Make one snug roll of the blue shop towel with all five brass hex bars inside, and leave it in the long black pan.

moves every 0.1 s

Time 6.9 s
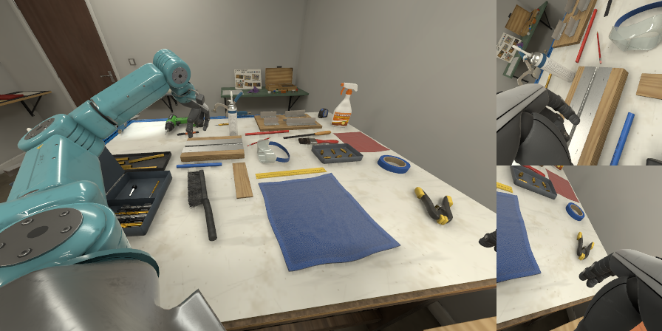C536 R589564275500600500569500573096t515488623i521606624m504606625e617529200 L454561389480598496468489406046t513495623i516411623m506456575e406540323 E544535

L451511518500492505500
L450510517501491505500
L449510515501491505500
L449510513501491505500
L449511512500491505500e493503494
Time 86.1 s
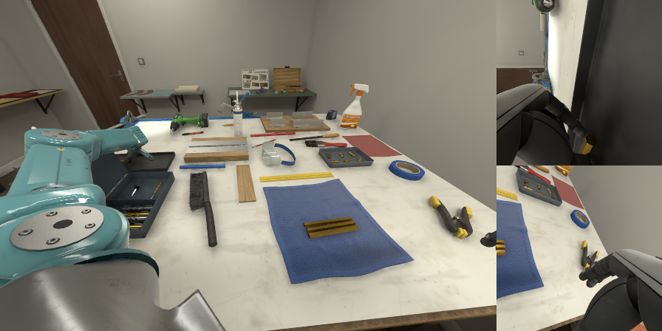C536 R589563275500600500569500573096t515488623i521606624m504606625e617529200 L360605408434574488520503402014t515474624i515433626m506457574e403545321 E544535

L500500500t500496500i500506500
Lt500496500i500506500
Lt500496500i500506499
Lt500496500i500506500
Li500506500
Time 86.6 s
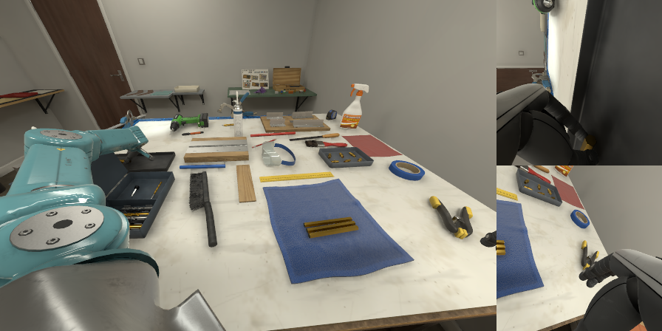C536 R589563275500600500569500573096t515488623i521606624m504606625e617529200 L360605408434574488520503402005t515469624i516440626m506457574e403545321 E544535

Lt500499500i500499500
Lt501496499i501505498m500500499
Lt502490497i502509496m500500497
Lt502486496i503514495
Li502513495m500500497
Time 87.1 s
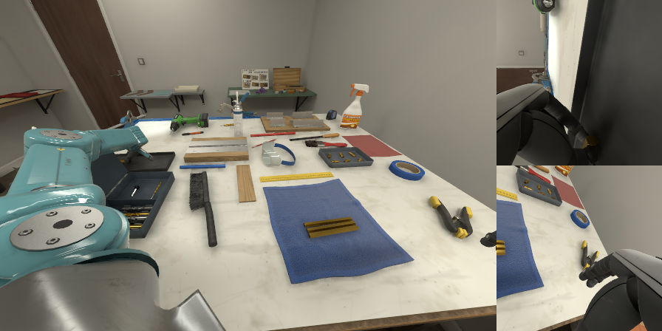C536 R589563275500600500569500573096t515488623i521606624m504606625e617529200 L360605408434574489520503402002t515466624i517443625m506456571e403545321 E544535

Lm500500497
Lt502486496i502514495m500500497
Lm500500497
Lt502486495i502514495m500500497
Lm500500497
hold
L501501500m500500497
L507500500501500499500
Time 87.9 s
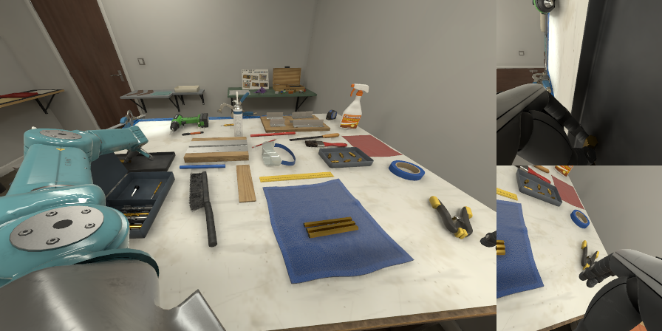C536 R589563275500600500569500573096t515488623i521606624m504606625e616529200 L360605408434574489520503402000t514466624i516444625m506456565e403545321 E544535

L514499500501500498500
L522499499500500497500t504487496m500499498
L526499499500500496500
L528500499501500495500
L528500498501500495500t503486496
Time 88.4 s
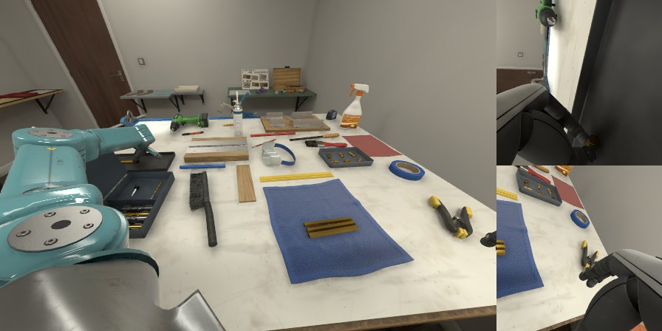C536 R589563275500600500569500573096t515488623i521606624m504606625e617529200 L372604407438578490520503402000t515465623i516445625m506455563e401544319 E544535

L528500498501500496500
L528501499501501496500
L528501500500501495500
L528501501500501495500
L528501502500501495500
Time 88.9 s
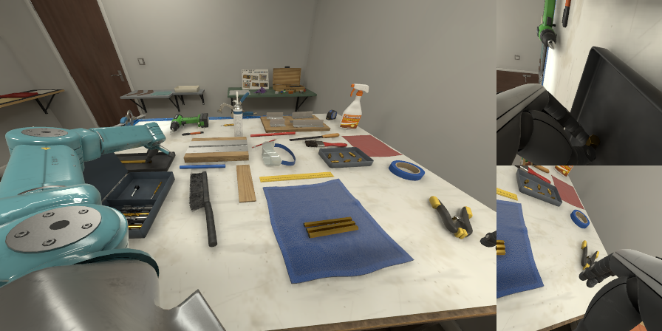C536 R589563275500600500569500573096t515488623i521606624m504606625e617529200 L386604407444583492519503402000t514464624i516445625m506455563e401543319 E544535

L528501502501502495500
L528501502501502495500
L528501502501502495500
L526501503500502495500
L522501503500502496500
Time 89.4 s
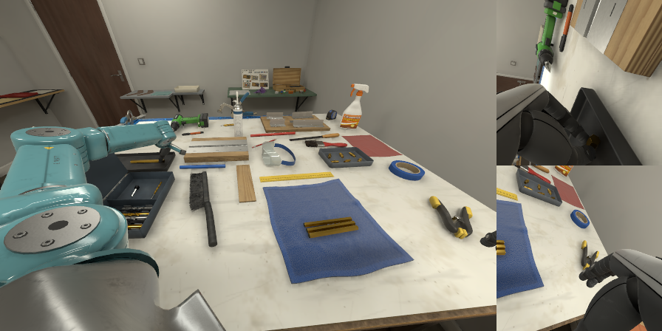C536 R589563275500600500569500573096t515488623i521606624m504606625e617529200 L401604408451587495516503401000t515464624i516445625m506455563e403543321 E544535

L513502502t504487496i502514495
L505502500500501499500t503490497i502510497
Lt501497499i501503499
Lt500501500i500499500
Lt500502500i500499499
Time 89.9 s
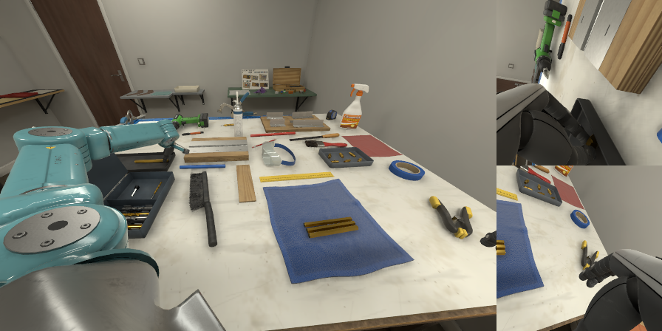C536 R589563275500600500569500573096t515488623i521606624m504606625e617529200 L404604409453588496515503401000t515464624i516444625m506455562e403543321 E544535

Lt500502500i499499499
Lt500502500i499498500
Lt500506500i499493500m500500502
Lt501509500i499489500
Lt501507500m500501507
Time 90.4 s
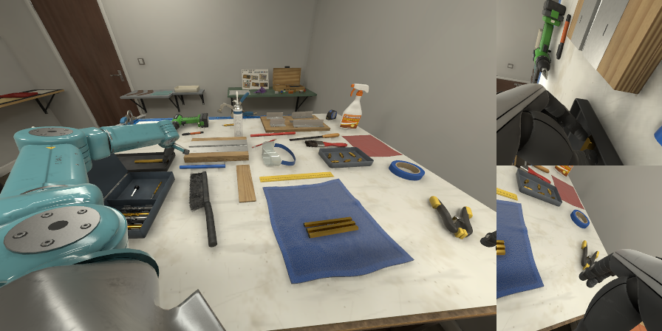C536 R589563275500600500569500573096t515488623i521606624m504606625e617529200 L404604408453588496514503401010t514471624i515437625m506455564e403543321 E544535

Lt501503501i500496501m500503506
Lm500501507
Li500501500m500500505
L500498500
L498492500m500500502
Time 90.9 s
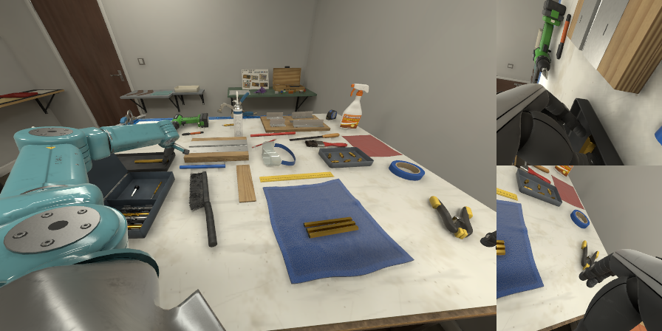C536 R589563275500600500569500573096t515488623i521606624m504606625e617529200 L404604408453588496514503401014t515474625i515433625m506457573e403543321 E544535

L493485500500500499500
L484484499500502498500
L475487499500504496500m500499501
L469490499500505495500
L467492499501505495500e487499485
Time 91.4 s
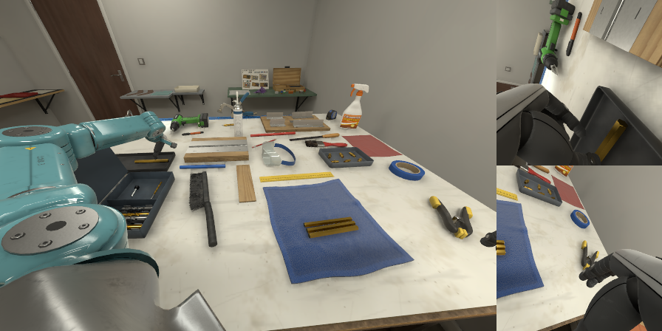C536 R589563275500600500569500573096t515488623i521606624m504606625e617529200 L395597408457590498510502401014t515474625i515433625m506456574e398541316 E544535

L470494498501505495500
L476496498500504496500
L486498499500502498500
hold
hold
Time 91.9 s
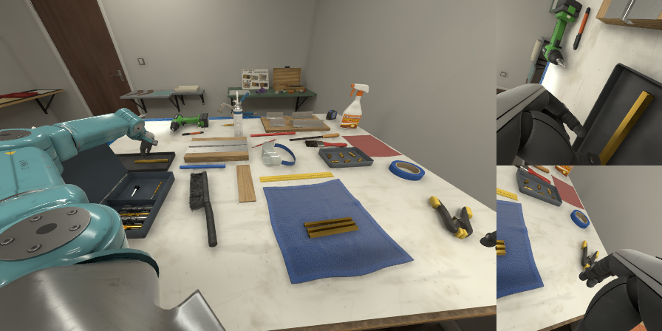C536 R589563275500600500569500573096t515488623i521606624m504606625e617529200 L385596408462593501504503400015t515474625i515433625m506456574e395541312 E544535

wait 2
Lt500504500i500494501
Lt500515502i499482502
Lt500528501i500472501
Lt500532498i500472498
Lt500524496i501480496
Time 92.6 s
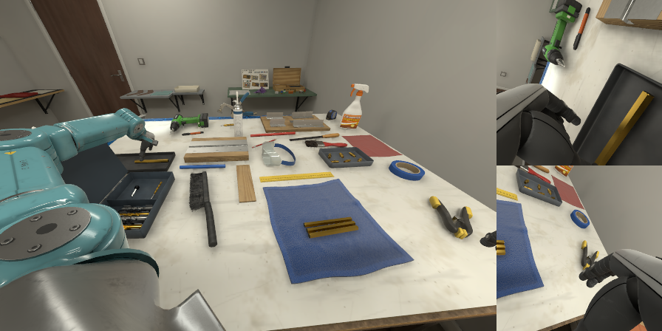C536 R589563275500600500569500573096t515488623i521606624m504606625e617529200 L385596408462593501505503400054t515499626i515405627m506456574e395541312 E544535

hold
hold
hold
Li500499500
Lt500490502i500511502
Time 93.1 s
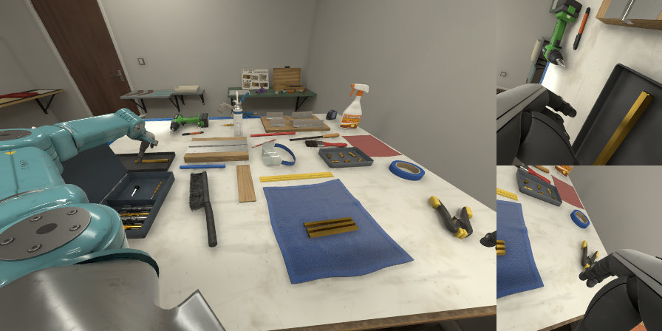C536 R589563275500600500569500573096t515488623i521606624m504606625e617529200 L385596408462593501505503400072t515512623i515395624m506456574e395541312 E544535

Lt500485502i500517500
Lt500485499i500516497
Lt500489494i500512489
Lt500490487i500511484
Lt501490484i501510487
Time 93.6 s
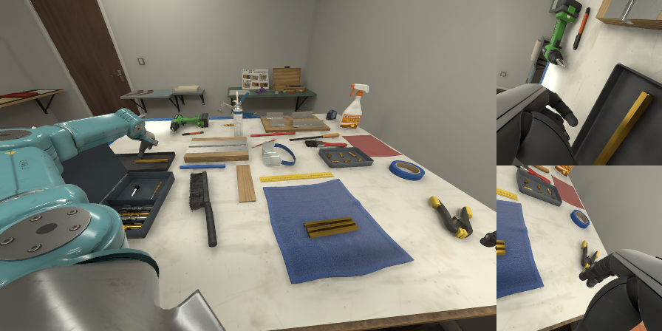C536 R589563275500600500569500573096t515488623i521606624m504606625e617529200 L385596408462593501505503400036t515490616i516421611m506456574e395541312 E544535

Lt501490488i501510493
Lt501488493i501510498
Lt501489498i501505500
Lt501489499i501505500
Lt500498500i500501500
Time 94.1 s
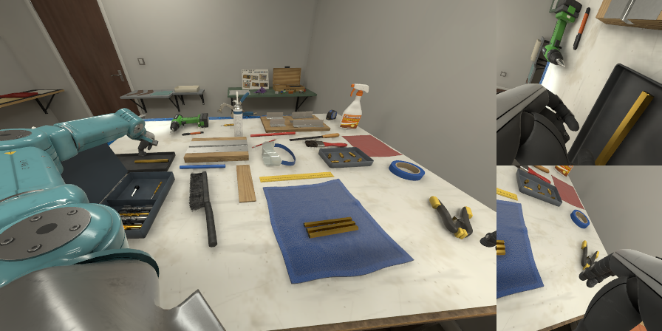C536 R589563275500600500569500573096t515488623i521606624m504606625e617529200 L385596408462593501505503400015t517474607i517432608m506456574e395541312 E544535

Lt499503500i500503499m500500499
Lt500504500i500503500m500501500
Lt500498500
Lt501496500
Lt501495500
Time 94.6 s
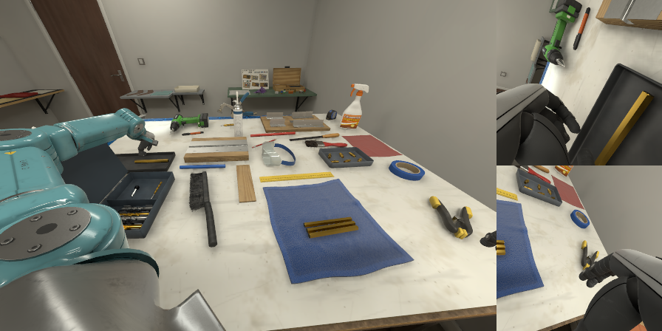C536 R589563275500600500569500573096t515488623i521606624m504606625e617529200 L385596408462593501505503400013t517474607i517435608m506457574e395541312 E544535

Lt500499499i500503499m500499499
Li500501500m500499500
Lt500500499
Lt501499500i500499500
Li500499500
Lt500499501
hold
L500504500
L500512499
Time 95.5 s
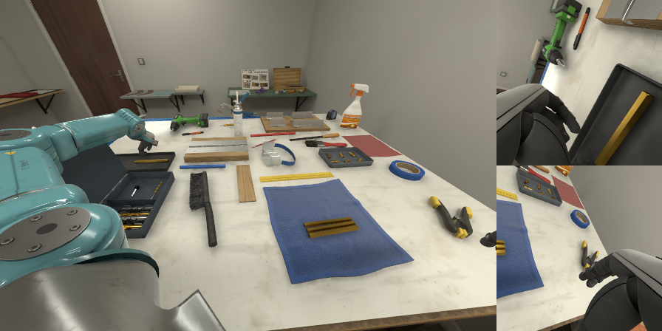C536 R589563275500600500569500573096t515488623i521606624m504606625e617529200 L385596408462593501505503400011t517471607i518435608m506456574e395541312 E544535

L500520498500499500500
L500523498500498500500
L500521498500498500500
L500515499
L500511500
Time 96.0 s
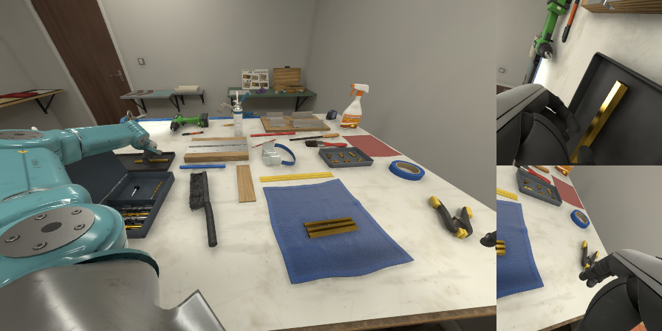C536 R589563275500600500569500573096t515488623i521606624m504606625e617529200 L385606407462593500507503400011t517471607i518435608m506456574e396542313 E544535

L500510500
L500508500
L500504500
hold
hold
Lt501496500i501504500
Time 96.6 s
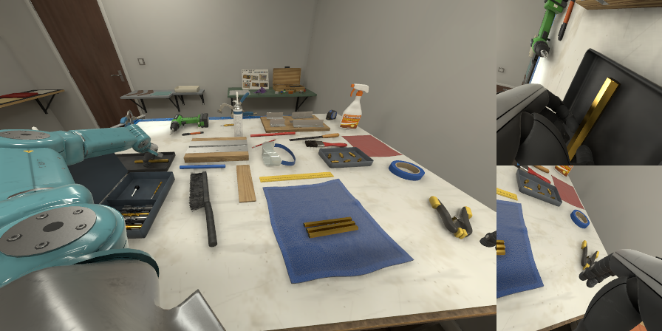C536 R589563275500600500569500573096t515488623i521606624m504606625e616529200 L385609407462593500507503400011t517471606i518435607m506456574e397542314 E544535

Lt501495500
Li500505500
Li500502500
Li499499500
Lt500502500i500501500
Lt501499499i501504499m500500498
Lt501496498i501507497m500500497
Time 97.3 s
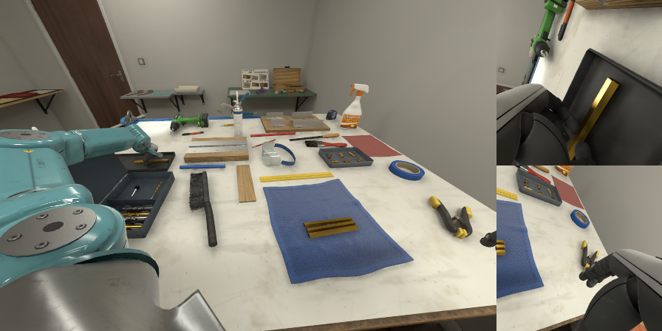C536 R589563275500600500569500573096t515488623i521606624m504606625e616529200 L385609407462593500507503400005t517467606i518439607m507456574e397542314 E544535

Lt501494497i501507497m500500497
Lt501493497i501507497m500500497
Li501507498m500500497
L500501500m500500497
Lm500500497
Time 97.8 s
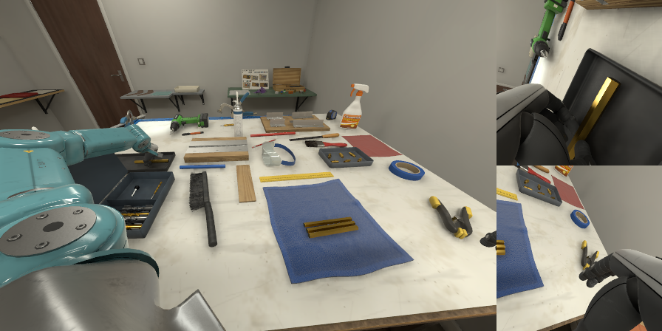C536 R589563275500600500569500573096t515488623i521606624m504606625e616529200 L385609407462593500507503400002t518466605i518441607m507456569e397542314 E544535

Li501507497m500500497
hold
L500500500m500500497
L500495500
L500488500t500495498m500499497
L501478499t500497499i501504498
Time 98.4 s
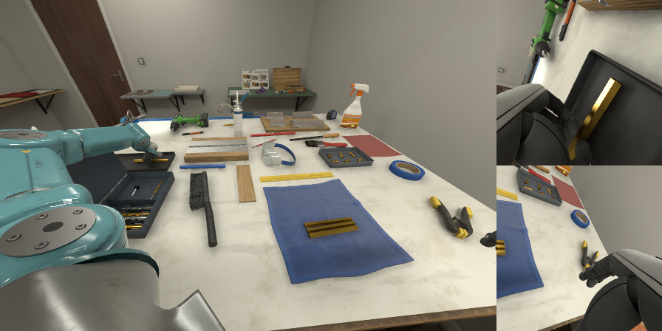C536 R589563275500600500569500573096t515488623i521606624m504606625e617529200 L385607407462593500507503400002t518466605i518441607m507456564e396542313 E544535

L505469497t500499500i501503499
L514464493500500499500t500497499
L525464488500500498500t500496498i501504498
L534466484500499497500t500495497i500505497
L541472482500499496500t500494497
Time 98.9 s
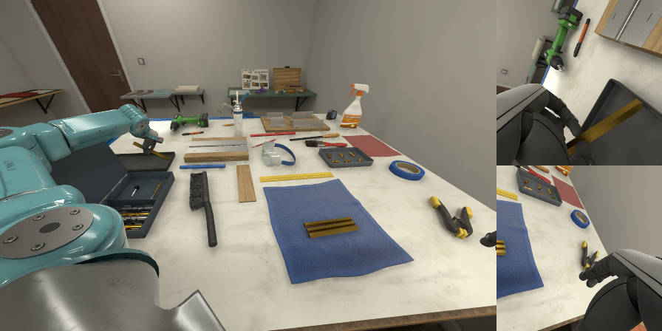C536 R589563275500600500569500573096t515488623i521606624m504606625e617529200 L393592403464593500507503400003t518466606i519442608m507455563e393539308 E544535

L547482481500500496500i501506496e498501497
L550491481500500496500t500493497i501507496e501503502
L552496482500499495500t501492496i502509496e503503505
L553499482500499494500
L553500482500499494500
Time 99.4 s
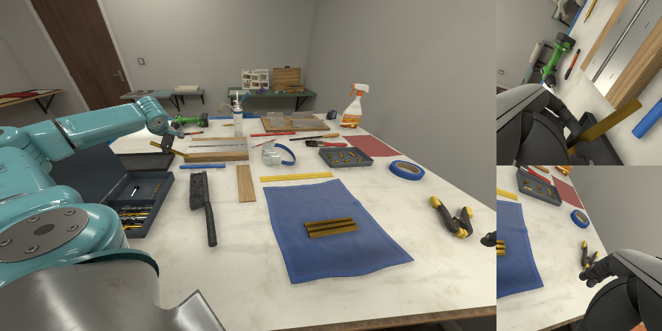C536 R589563275500600500569500573096t515488623i521606624m504606625e617529200 L418585393471596501508503400002t518466606i519442608m507455563e393539308 E544535

L553500482499500494500
L552500482499500495500
L552500481500500495500
L552500480500499495500
L551500479500499494500
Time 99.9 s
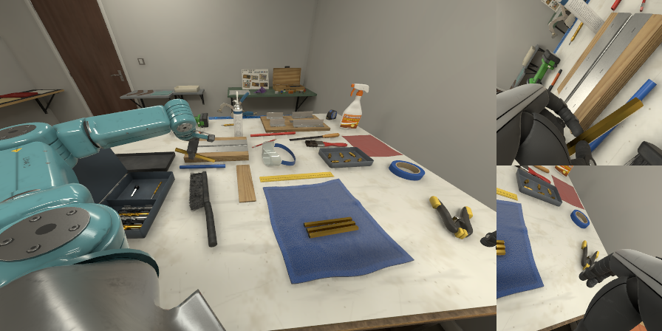C536 R589563275500600500569500573096t515488623i521606624m504606625e617529200 L449585383481598501510503401002t518466606i519442608m507455563e399541317 E544535

L550501478500500494500
L550501477500500495500
L549501476500500495500
L549501475500499495500
L548502474500499495500e533504523
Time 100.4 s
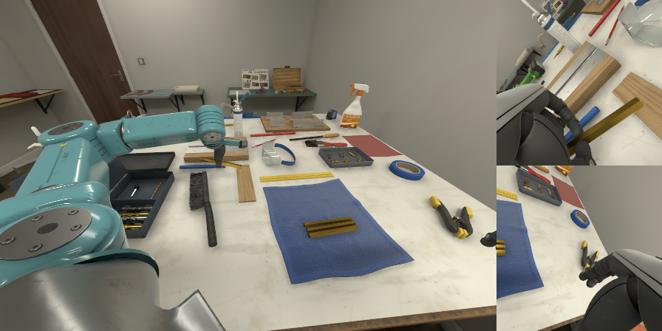C536 R589563275500600500569500573096t515488623i521606624m504606625e617529200 L476586370491600502511503401002t518466606i519442608m507455563e412544328 E544535

L548502473500500495500
L548501473500500495500
L548502472499500495500
L547503471499500495500
L546503471500500495500
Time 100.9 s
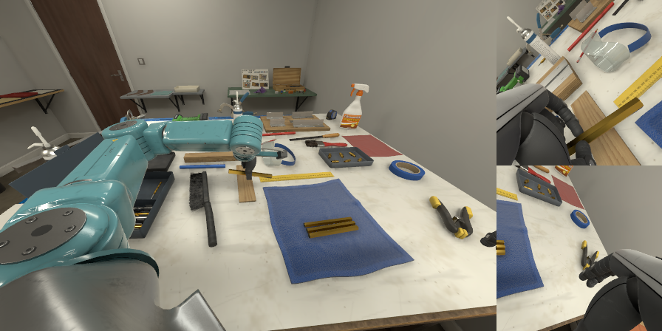C536 R589563275500600500569500573096t515488623i521606624m504606625e616529200 L502587356499600501511501401002t518466606i519442608m507455563e433547339 E544535

L546503470500499495500e549499511
L547502470500499495500e549488509
L546502470500500494500e550481504
L546503470500500495500e550479501
L545503469500500495500e552477496
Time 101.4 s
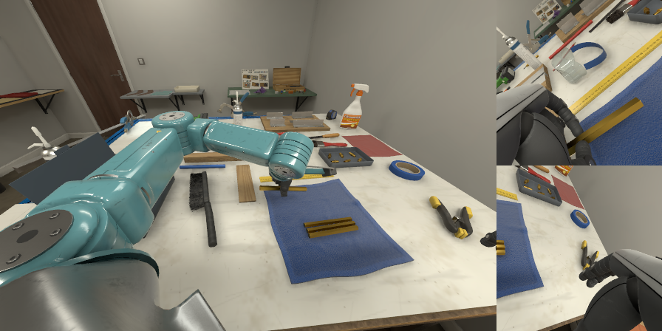C536 R589563275500600500569500573096t515488623i521606624m504606625e616529200 L524589342508600502512501401002t518466606i519442608m507455563e459542343 E544535

L545502469500499495500e551475492
L545502469500499494500e550474487
L544503469500500495500e549485484
L542503470500500495500e545497483
L537503474500500496500e539503483
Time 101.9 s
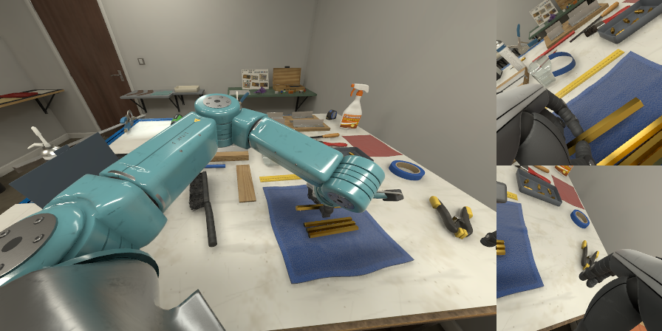C536 R589563275500600500569500573096t515488623i521606624m504606625e616529200 L551591324517599503514501401002t518466606i519442608m507455563e486533336 E544535

L528501480500500496500e528502486
L518500487
L508500494
hold
hold
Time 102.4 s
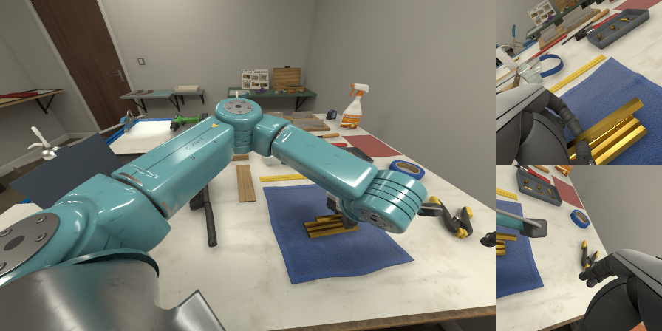C536 R589563275500600500569500573096t515488623i521606624m504606625e616529200 L560591318520598503514500401002t518466606i519442608m507455563e495533332 E544535

L499508500500500499500
L498518500500500498500
L498523500500500498500
L498522500500500498500
L499517500t501492497i501509494
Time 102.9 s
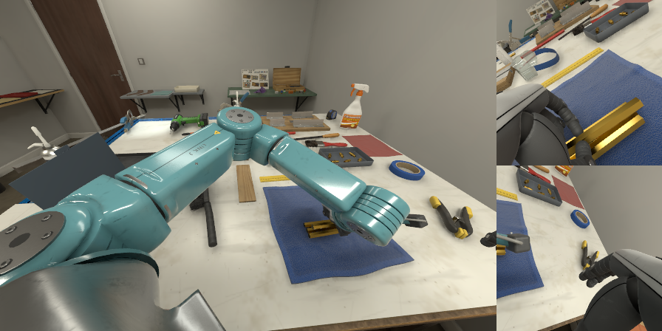C536 R589563275500600500569500573096t515488623i521606624m504606625e616529200 L559600318523597503514500401002t518466606i519442608m507455563e494539333 E544535

L499513500
L500509500
L500508500
L500505500e503500498
L500502500t501494497i502506496
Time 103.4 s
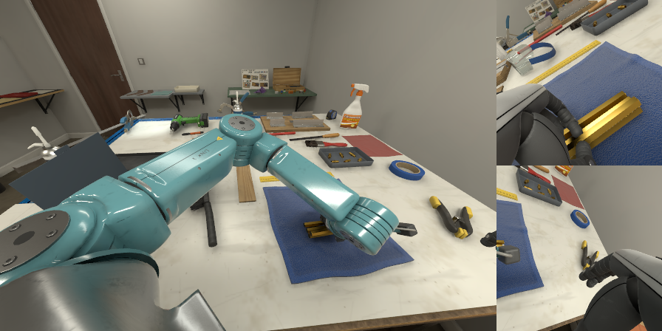C536 R589563275500600500569500573096t515488623i521606624m504606625e617529200 L559605318523597503514500401002t518466607i518443608m507455563e495542333 E544535

Lt500498499i500502499
Lt500501500i500499500
Lt500502500
Lt500503500i500498500
Lt500503500i499497500
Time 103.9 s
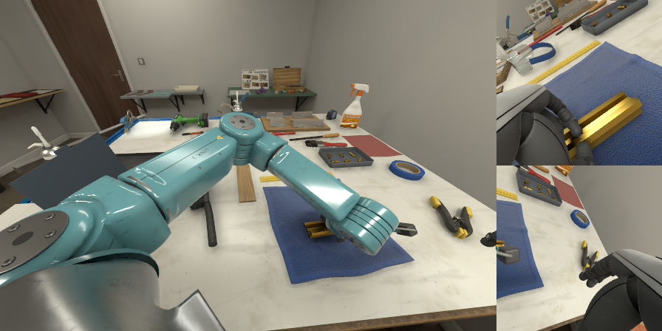C536 R589563275500600500569500573096t515488623i521606624m504606625e617529200 L559605318523597503514500401005t518468607i519442608m507455563e495541333 E544535

Lt500505501i499493500m500501503
Lt499503500m500501506
Lm500500507
Lt500500499i500499500m500500506
Lm500500505
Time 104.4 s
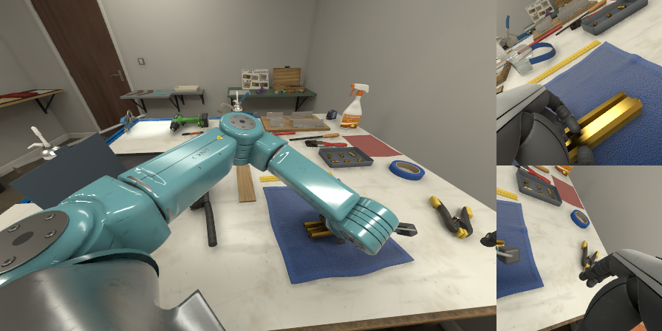C536 R589563275500600500569500573096t515488623i521606624m504606625e617529200 L559605318523597503514500401012t517472607i518435608m507456570e495541333 E544535

Lm500501504
hold
hold
L500492500
L499484500
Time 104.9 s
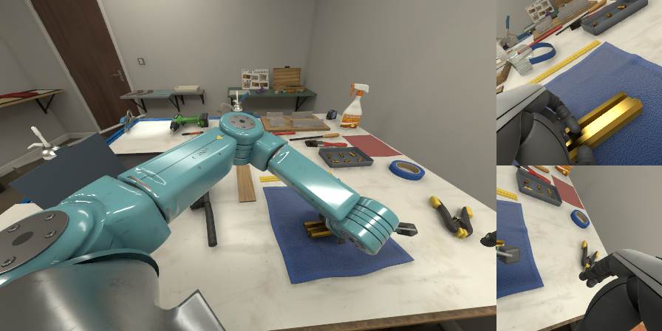C536 R589563275500600500569500573096t515488623i521606624m504606625e616529200 L559604318523597503514500401011t518472606i518435608m507457574e495541333 E544535

L496478502
L490476506500499502500t500502500i500498500
L478482514499498504500
L467490521499498506500e469489514
L458495527498498507500e461491515
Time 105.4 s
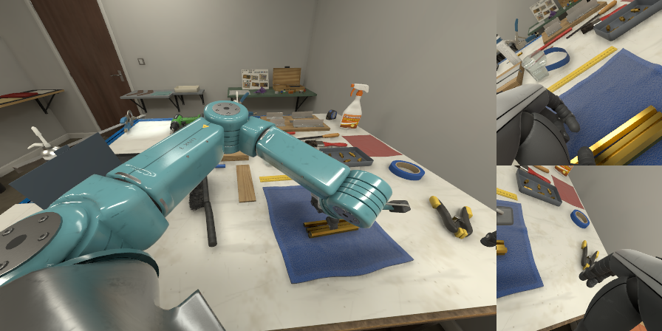C536 R589563275500600500569500573096t515488623i521606624m504606625e616529200 L550595324518598503516500401013t518473606i518433608m507457574e486535337 E544535

L454495529498498507500e456493514
L453496529498498508500e454494512
L453496529498497508500
L453496529498497508500
L453496530498498508500
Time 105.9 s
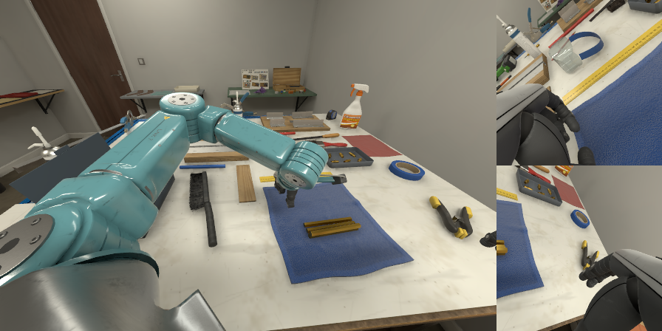C536 R589563275500600500569500573096t515488623i521606624m504606625e617529200 L525592339505600499520498402014t518473606i518433608m507457574e461533342 E544535

L453497530498498508500
L453497529498497508500e455499497
L453496529498497508500
L453496529498498508500
L453497529498498508500
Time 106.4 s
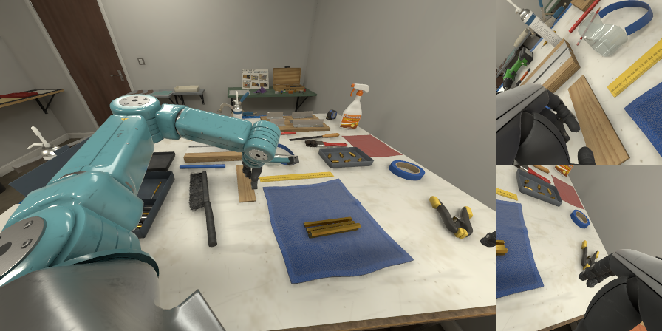C536 R589563275500600500569500573096t515488623i521606624m504606625e616529200 L499590354491599494524497403014t518473606i518433608m507457574e437534340 E544535

L453497528498497508500
L452498528499497508500
L452498528499498508500
L451498527498498508500
L451498526498498508500
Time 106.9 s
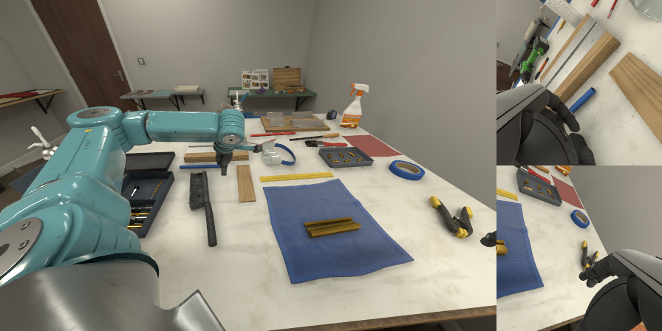C536 R589563275500600500569500573096t515488623i521606624m504606625e617529200 L473589368478597490529496404014t518473606i518433608m507457574e419538333 E544535

L451499526499498508500
L451500526499498508500
L451500526498497508500
L451500525498497508500
L450501524498498508500
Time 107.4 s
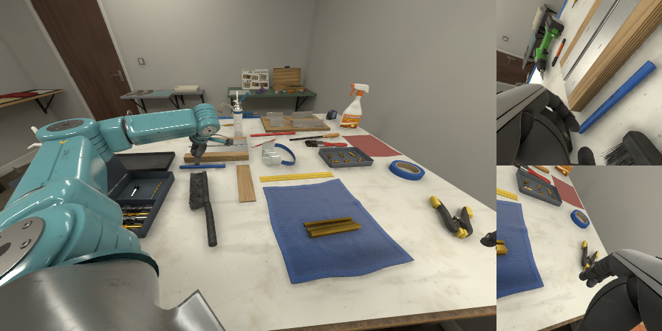C536 R589563275500600500569500573096t515488623i521606624m504606625e617529200 L446589381465593484534497406014t518473606i518433608m507457574e409542326 E544535

L450501523499498508500
L450502523499498508500
L450502523499498508500
L449502522498498509500
L449503521498498509500
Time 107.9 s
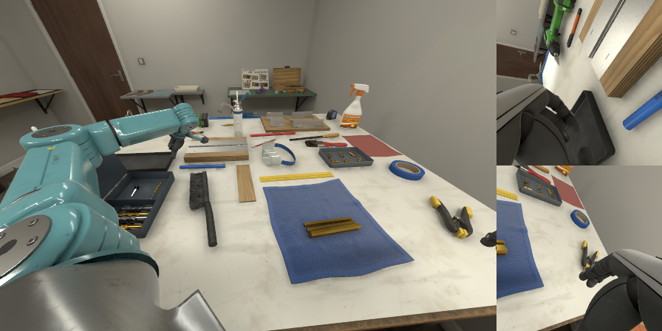C536 R589563275500600500569500573096t515488623i521606624m504606625e617529200 L418589393453586479538498408014t518473606i518433608m507457574e405544323 E544535

L449503522499499508500
L449503522499499508500
L450503522499498508500
L450503522499498508500
L449504519499498508500
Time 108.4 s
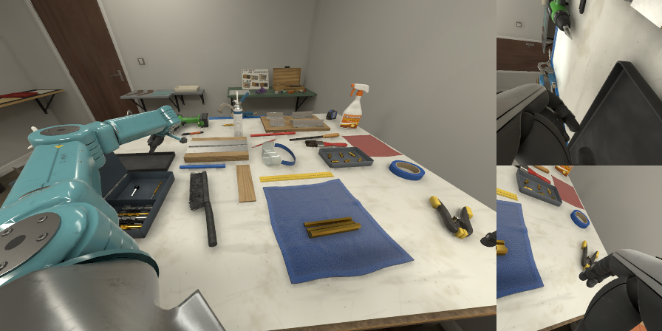C536 R589563275500600500569500573096t515488623i521606624m504606625e617529200 L390591404442577474542501409014t518473606i518433608m507457574e407544325 E544535

L449507515499499508500e512499510
L449511506499499507500e508500507
L449515497499498505500e503503503
L452519490499498504500e497506499
L457519487499499503500
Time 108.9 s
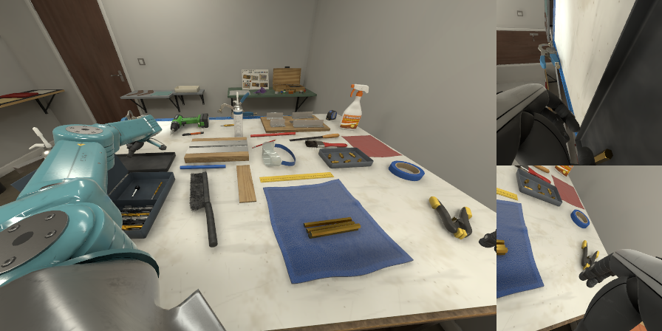C536 R589563275500600500569500573096t515488623i521606624m504606625e617529200 L363597405435569469545502411014t518473606i518433608m507457574e411545328 E544535

L467515488500499502500
L477510490500499501500
L489505495
L496502499
hold
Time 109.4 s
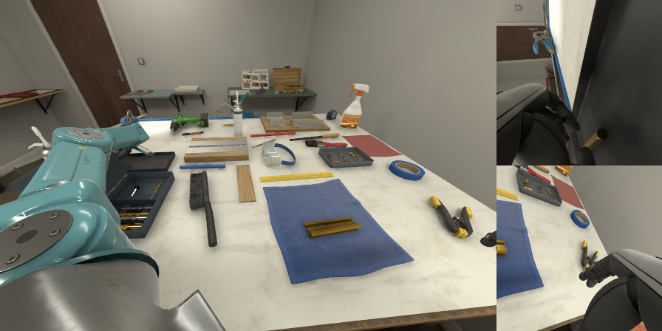C536 R589563275500600500569500573096t515488623i521606624m504606625e617529200 L352602401434568468546503411014t518473606i518433608m507457574e409547326 E544535

hold
L496505499
L491511497
L492512497
L496510499
